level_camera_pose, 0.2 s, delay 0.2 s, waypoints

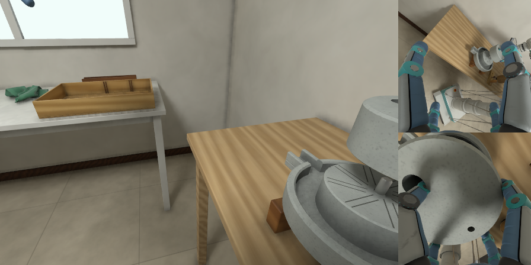R 284 96 170, -1 100 -1, 20 -1 -98, 90, tips 0 -64 123, 64 0 124, 0 40 123, -66 0 124. L -279 -111 437, 81 58 7, 57 -82 10, 126, tips 0 73 123, 73 0 123, 0 -73 123, -73 0 123. Base. Head 28 28. Camera 343, 0 47 88, 100 0 0
R571524292499600499520499402090t500500500i500500500m500500500r500500500 L430472359581558507557418510126t500500500i500500500m500500500r500500500 B500500500 E500500

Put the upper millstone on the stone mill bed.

R569525294499600502525502403075t500533500i455500498m500463484r546500500 L430472359581558507557418511126i501500500r500500499 E499500
